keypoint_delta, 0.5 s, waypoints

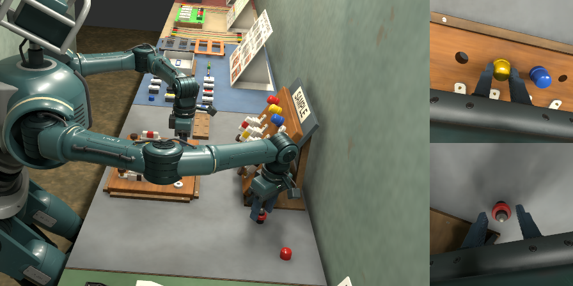R 186 760 1084, -11 99 12, -72 0 -69, 48. L -39 744 1365, 2 100 0, -3 0 -100, 27. Base. Camera 1595, 4 46 89, 100 -8 0

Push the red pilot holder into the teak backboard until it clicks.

R500500500465499468535499534 L501517500499500526497500473 B500500500
